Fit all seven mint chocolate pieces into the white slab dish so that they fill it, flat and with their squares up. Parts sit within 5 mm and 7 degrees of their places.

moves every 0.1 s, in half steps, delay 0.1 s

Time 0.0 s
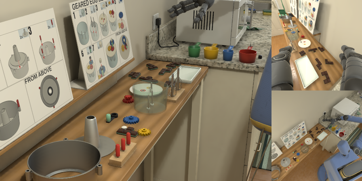C521 R558588724425546453445496584152t500408677i515590678m485590678e733548781

R499498496
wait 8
Rt500501500i500499500m500499500
R498498498501504496500t500509500i500491500m500491500
R492502499503510492500t500512500i500488500m500488500
R482508498504520481500t500511500i500489500m500489500
R474516501505530473500t500509499i500490499m500490499
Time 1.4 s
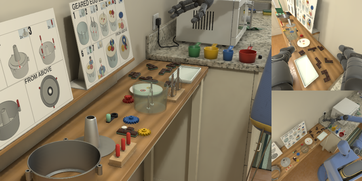C521 R556589725425552459451499587136t500420677i515578679m485578679e729544781

R464522503508542467500t500507500i500489500m500489500
R460526503510550467500t500506500i500489500m500489500e409406479
R458528503511554472500t500506500i500489500m500489500e398400471
R458530505511554476500t500507500i500489500m500489500e387404464
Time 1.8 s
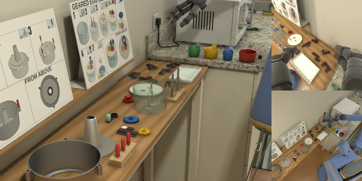C521 R549595727429569485482503598115t500428677i515566678m485566678e711527777

R458532505514556482500t500507500i500489500m500489500e372410460
R456532506514558486500t500508500i500489500m500489500e357438466
R456534504511558493500t500508500i500488500m500488500e355460468
R456536506504556499500t500509500i500488497m500488497e364466461
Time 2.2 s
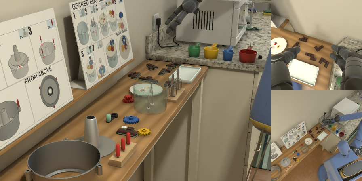C521 R540603730437576516521496598093t500437677i515553678m485553678e684513770

R457534507495552507500t500509499i500488491m500488491e391480469
R459534507483548510500t500509499i500488485m500488485
R459536509473544509500t500509500i500490485m500490485
R459536511469542506500t500512494i500496493m500496493
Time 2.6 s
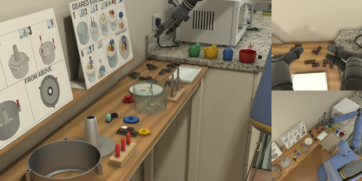C521 R531611732441576528553509585066t500448676i515536664m485536664e665512767

R459534511465540496500t500512489i500498496m500498496
R461534507464538486500t500512485
R468532504467532476500t500509492i500498498m500498498e440510485
R478532503472522469500t500506502i500496498m500496498e438496474
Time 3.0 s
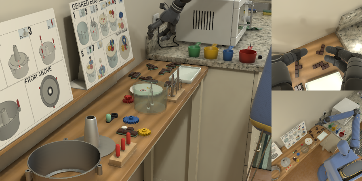C521 R523619734456587522574522563048t500463663i515534661m485534661e653517765

R486530502478512467500t500498503i500500499m500500499e438500474
R492532501481504464500t500500495i500501500m500501500e433512478
R496536501481500462500t500499494e427518477
R496534501483500462500
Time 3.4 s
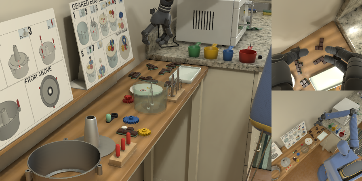C521 R522627735480598509582511556047t500464661i515533660m485533660e640517760

R496534499486500468500t500500498
R498534496489500475500
R500534498492500485500
R500536498497500492500
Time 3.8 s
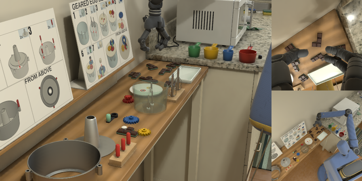C521 R522635735498600500583501556047t500464659i515534660m485534660e628521756

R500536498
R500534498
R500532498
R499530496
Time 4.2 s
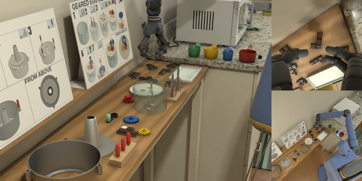C521 R522643735500600500583500556047t500464659i515534660m485534660e626526757

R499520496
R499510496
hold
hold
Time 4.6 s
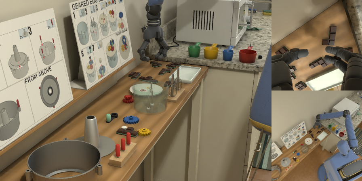C521 R522646735500600500583500556047t500464659i515534660m485534660e625528758

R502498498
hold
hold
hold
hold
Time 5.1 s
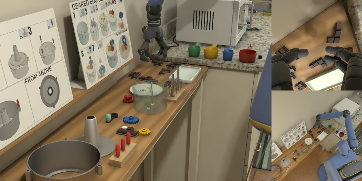C521 R522646735500600500583500556047t500464659i515534660m485534660e625528758

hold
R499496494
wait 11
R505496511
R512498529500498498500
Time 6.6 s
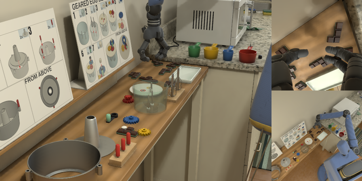C521 R522646735500600500583500556047t500464659i515534660m485534660e625528758

R521502556
R527506571500496500500
R527510569500496500500e529506521
R520510548
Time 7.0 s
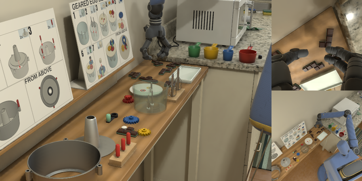C521 R526647747500600500582500558047t500464659i515534660m485534660e631528762

R509506525
R503502506
R500500498
hold
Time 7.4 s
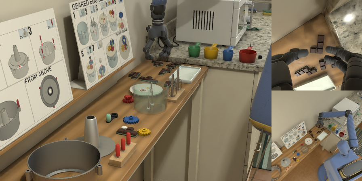C521 R528649752500600500581500558047t500464659i515534660m485534660e633529763

hold
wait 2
R500508498
R500520498
R500530498
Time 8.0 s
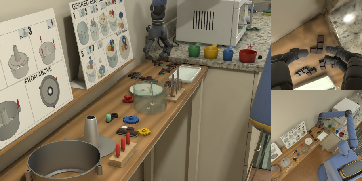C521 R528650753500600500581500558047t500464659i515534660m485534660e632530763

R500532498
R500528498
R502522498
R502512498
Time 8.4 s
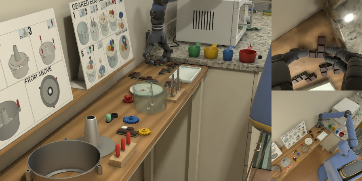C521 R528657753500600500581500558047t500464659i515534660m485534660e631534765

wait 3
Rm500501500
Ri500501500
Ri500501501m500501501
hold
Ri500501501m500501501
R501498496
R501492496
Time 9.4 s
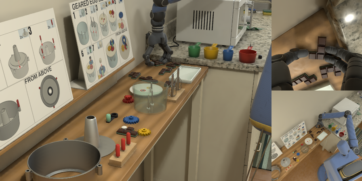C521 R528657753500600500581500558047t500464658i515534660m485534660e631534765

R501488496
R499486496
R499490496
hold
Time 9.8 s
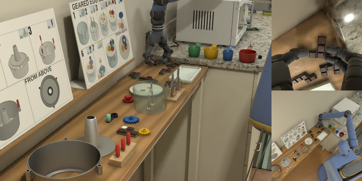C521 R528656752500600500581500558048t500464659i515535660m485535660e631533764

R500496498t500504500i500496500m500496500
Ri500495500m500495500
Rt500506500
Rt500506500i500495500m500495500
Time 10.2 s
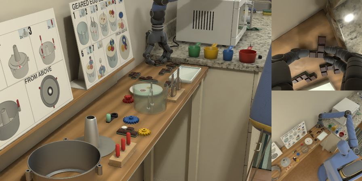C521 R528655753500600500581500558040t500468659i515531660m485531660e631533764

Rt500505500i500495500m500495500
Rt500501499i500498499m500498499
Rt500503498i500497498m500497498
Rt500505497i500496498m500496498
hold
Rm500495498
Ri500495498
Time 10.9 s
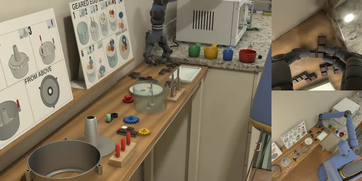C521 R528655752500600500581500558038t500469659i515530660m485530660e631533764

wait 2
R502492498
R501484496
R505472489502506500500
R510464481502512500500
R524464463500524500500
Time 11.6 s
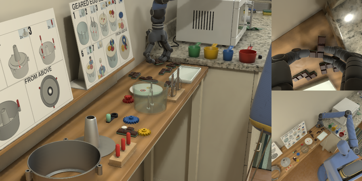C521 R529652752500600500583499556038t500469659i515529660m485529660e633531764

R539470443500538500500
R555484425500548500500e532500516
R563492409500552500500e530504516
R566498401500554500500e525484503
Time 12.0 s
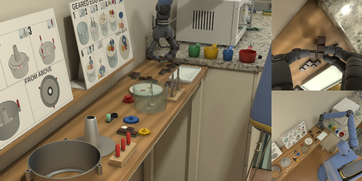C521 R538647739500600501595500531038t500469659i515529660m485529660e640529767

R568498399500554498500e518474496
R568498399498554498500e514486500
R566500403498554498500e513504508
R558502418498552498500e507512509
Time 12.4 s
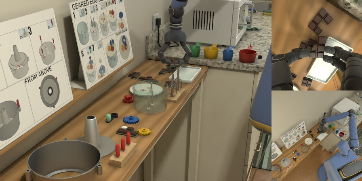C521 R552647719499600501600501492038t500469659i515529660m485529660e643525766

R546504432498544498500e501512508
R530504452498530498500
R517502472500518498500
R508500487
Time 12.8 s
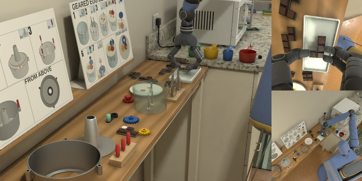C521 R560648707500600500594500465038t500469659i515529660m485529660e643527767

R503498494498502500500
R500498498498500500500
hold
hold
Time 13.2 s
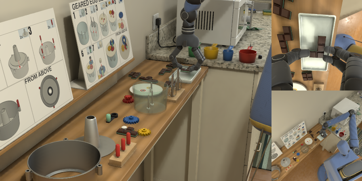C521 R561648706500600500593500463038t500469659i515529660m485529660e643527767

hold
R498498498
R496500502
R496504502
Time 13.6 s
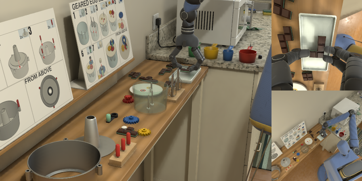C521 R560649706500600500593500463038t500469659i515529660m485529660e643527767

R498504502
R500506500
R500508498
R499508496
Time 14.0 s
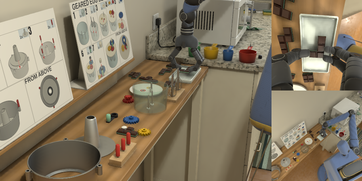C521 R560650707500600500593500463038t500469659i515529660m485529660e642529768

R500508498
R500506498
R502506498
hold
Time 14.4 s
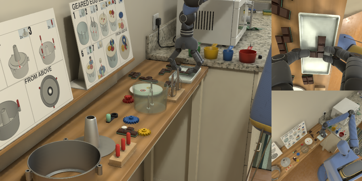C521 R560652707500600500593500463038t500469659i515529660m485529660e642530768

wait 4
Rt500503498i500498499m500498499
Rt500501500i500499500m500499500
Rt500498500i500502500m500502500
Rt500497500i500503500m500503500
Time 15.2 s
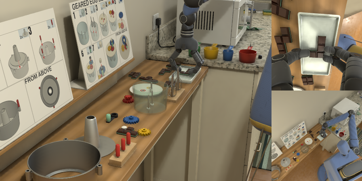C521 R560652707500600500593500463039t500468659i515529660m485530660e642530768

Rt500496500i500504500m500504500
Rt500498500
hold
hold
hold
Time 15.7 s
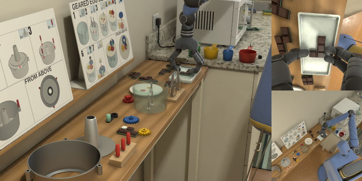C521 R560652707500600500593500463046t500465659i515533660m485533660e642530768

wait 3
R499494496
R498490496500502500500
R491486495500510500500
R483482492502522500500t500499500i500501500m500501500
R466484486502542500500
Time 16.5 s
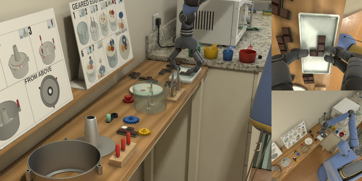C521 R559651707500600500591500458046t500465659i515533660m485533660e641529767

R449488480500560500500e461498479
R437496478500572500500e451478462
R429496477502578502500e442484459
R426496473502580502500e439508467
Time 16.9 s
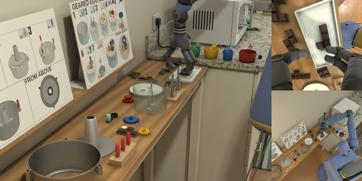C521 R548649703501600500564499423047t500464659i515534660m485534660e630526760

R426498473500582502500e440526475
R426500475500582502500e439516467
R424498475502580502500e440496455
R424496473502580502500e442502455
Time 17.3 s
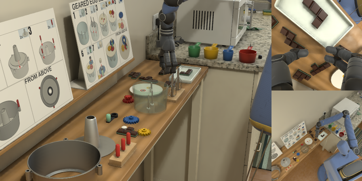C521 R532649699501600500510500400047t500464659i515534660m485534660e617528752

R428498473502578502500e445522467
R437504478500574502500e451514466
R445506483500564502500e459498463
R464506486502546502500e473502475
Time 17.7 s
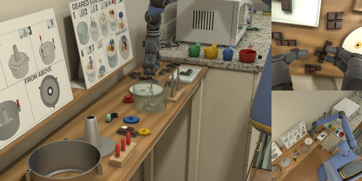C521 R518650694501600500456500410047t500464659i515534660m485534660e607529744

R481504490502526502500e485512492
R493500495500512502500e496508501
hold
hold
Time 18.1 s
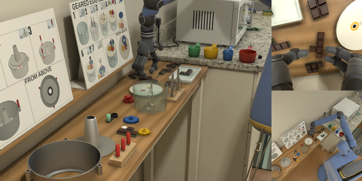C521 R514651693501600500441500419047t500464659i515534660m485534660e605530742

hold
hold
R500504500
R498510500500498500500
R498516500
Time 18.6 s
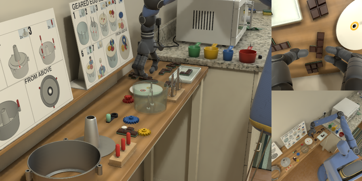C521 R514652693500600500441500419047t500464659i515534660m485534660e605530743

R500516498
R500514498
R500510498
hold
